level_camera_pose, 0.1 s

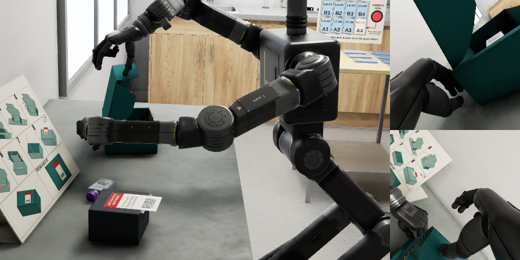R -224 385 1766, -25 96 -12, -87 -27 -41, 69, tips 15 5 124, 24 89 125, 7 89 125, -10 40 66, -21 40 59. L -272 610 1736, -17 83 53, 26 55 -79, 5, tips 15 -37 124, 24 -57 125, 7 -57 125, -10 -40 66, -21 -39 59. Base. Camera 1490, 1 30 95, 100 -4 0
R444596691475596488413473459069t500500500i500500500m500500500r500500500l500500500 L432652684483583553526555421005t500500500i500500500m500500500r500500500l500500500 B500500500

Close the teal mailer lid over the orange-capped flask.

R449602692478597490412476459069l499500499
